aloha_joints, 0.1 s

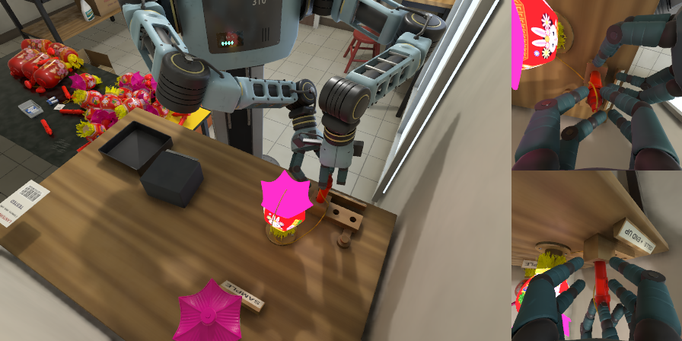R joints 86 -7 -114 97 34 -89 29, 461 91 875, 79 -3 -62, 4 100 0, 34, tips 19 -25 131, 19 25 131, -19 24 131, -19 -25 131. L joints 84 30 -85 93 -101 94 -148, 503 109 926, 7 8 -99, -86 51 -2, 13, tips 19 11 130, 19 -18 131, -19 7 127, -19 25 130. Torso joints 674. Base. Camera 849 -162 1465, -61 15 -78, 26 97 -1
[1.470, 0.525, -1.491, 1.624, -1.758, 1.638, -2.582, 0.12, 0.019, 0.011, 0.130, 0.019, -0.018, 0.131, -0.019, 0.007, 0.127, -0.019, 0.025, 0.130, 1.505, -0.120, -1.992, 1.696, 0.602, -1.562, 0.507, 0.30, 0.019, -0.025, 0.131, 0.019, 0.025, 0.131, -0.019, 0.024, 0.131, -0.019, -0.025, 0.131, 0.674, 0.000, 0.000, 0.000]

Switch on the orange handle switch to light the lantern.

[1.466, 0.525, -1.496, 1.621, -1.763, 1.636, -2.577, 0.00, 0.019, 0.008, 0.130, 0.018, -0.006, 0.127, -0.019, 0.006, 0.127, -0.019, 0.025, 0.130, 1.505, -0.123, -1.989, 1.692, 0.604, -1.561, 0.504, 0.30, 0.019, -0.025, 0.131, 0.019, 0.025, 0.131, -0.019, 0.024, 0.130, -0.019, -0.025, 0.131, 0.673, 0.000, 0.000, 0.000]
